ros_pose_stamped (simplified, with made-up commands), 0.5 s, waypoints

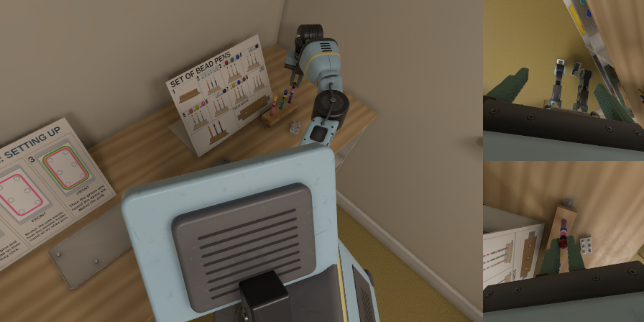R -12 -853 931, 1 0 -100, -97 22 -1, 14. L 340 135 1044, 0 0 -100, 0 -100 0, 110. Base. Camera 217 66 1741, -4 -55 -83, -100 -5 8
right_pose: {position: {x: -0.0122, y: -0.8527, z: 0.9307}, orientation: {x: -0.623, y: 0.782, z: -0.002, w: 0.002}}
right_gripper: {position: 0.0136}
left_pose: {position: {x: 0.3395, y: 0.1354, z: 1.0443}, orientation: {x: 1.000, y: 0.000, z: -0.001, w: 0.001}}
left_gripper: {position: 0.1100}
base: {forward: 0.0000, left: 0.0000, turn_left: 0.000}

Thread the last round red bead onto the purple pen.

right_pose: {position: {x: -0.0127, y: -0.8534, z: 0.9230}, orientation: {x: -0.623, y: 0.782, z: -0.002, w: 0.003}}
right_gripper: {position: 0.0000}
left_pose: {position: {x: 0.3395, y: 0.1354, z: 1.0443}, orientation: {x: 1.000, y: 0.000, z: 0.000, w: 0.001}}
